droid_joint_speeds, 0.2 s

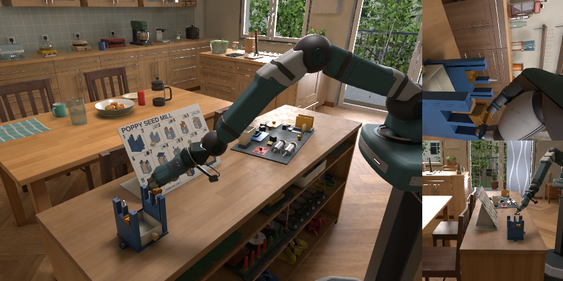R joints -11 60 81 -20 -49, 799 131 963, 57 -35 -74, 65 74 15, 9, tips 15 29 124, 15 62 126, 7 45 63. Torso joints 739. Base. Camera 550 884 1474, 9 -91 -42, -99 -10 1

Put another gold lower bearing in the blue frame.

[-0.01, 0.04, -0.02, -0.06, 0.00, 1.00, 0.000, 0.000, 0.000, 0.000, 0.000, 0.000, 0.000, 0.000, 0.000, 0.000, 0.000, 0.000, 0.00]
